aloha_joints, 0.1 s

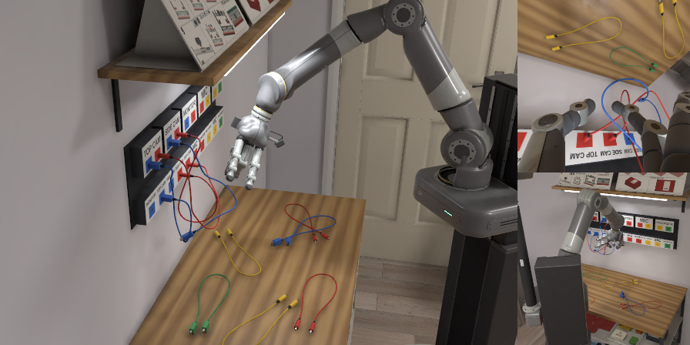R joints 51 27 18 103 14 34 -140, 627 -314 1086, 50 2 -87, 19 97 14, 28, tips 0 -27 176, 30 122 159, 0 24 178, -30 124 158. Torso joints 826. Base. Camera 1164 1232 1852, -34 -84 -42, -93 37 1
[0.886, 0.467, 0.306, 1.803, 0.242, 0.588, -2.436, 0.18, 0.000, -0.027, 0.176, 0.030, 0.122, 0.159, 0.000, 0.024, 0.178, -0.030, 0.124, 0.158, 0.826, 0.000, 0.000, 0.000]

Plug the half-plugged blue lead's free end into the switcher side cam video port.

[0.890, 0.533, 0.316, 1.760, 0.235, 0.594, -2.465, 0.18, 0.000, -0.027, 0.176, 0.030, 0.125, 0.157, 0.000, 0.024, 0.178, -0.030, 0.125, 0.157, 0.826, 0.000, 0.000, 0.000]
